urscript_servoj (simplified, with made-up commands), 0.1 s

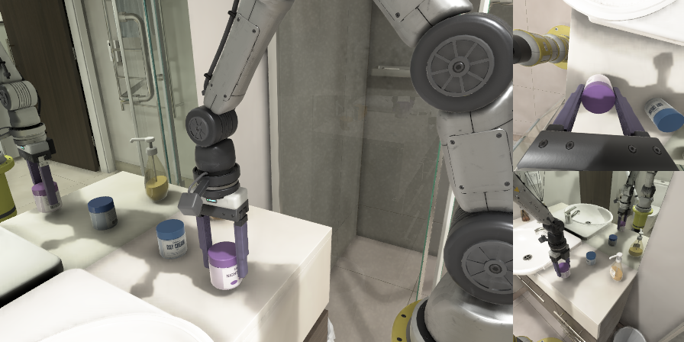R joints 21 18 15 115 0 32 84, 333 -130 51, 0 0 -100, 97 -26 0, 53. Camera 166 363 429, 20 -90 -38, -98 -19 -4
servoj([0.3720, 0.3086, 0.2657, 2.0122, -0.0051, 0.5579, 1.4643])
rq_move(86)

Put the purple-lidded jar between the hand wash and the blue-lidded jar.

servoj([0.3735, 0.2895, 0.2487, 2.0068, -0.0048, 0.6000, 1.4623])
rq_move(117)
